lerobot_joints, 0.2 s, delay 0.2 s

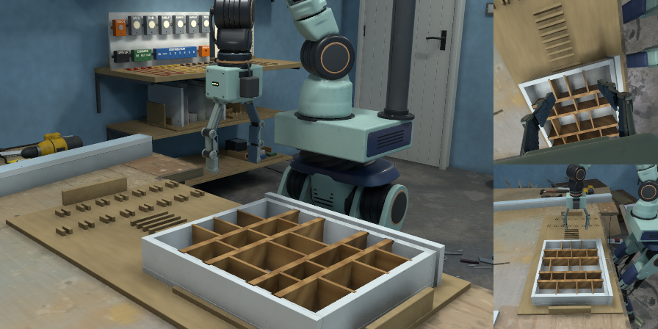R joints 32 24 51 119 -26 48 -54, 425 80 974, 0 -1 -100, -100 1 0, 100. Torso joints 372. Base. Camera 1201 867 1268, -69 -67 -26, -70 72 1
{"j1.pos": 31.9, "j2.pos": 24.1, "j3.pos": 51.3, "j4.pos": 119.4, "j5.pos": -25.8, "j6.pos": 48.1, "j7.pos": -54.4, "grip.pos": 72, "t1.pos": 371.8, "forward.pos": 0.0, "left.pos": 0.0, "turn_left.pos": 0.0}

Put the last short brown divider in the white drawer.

{"done": true}
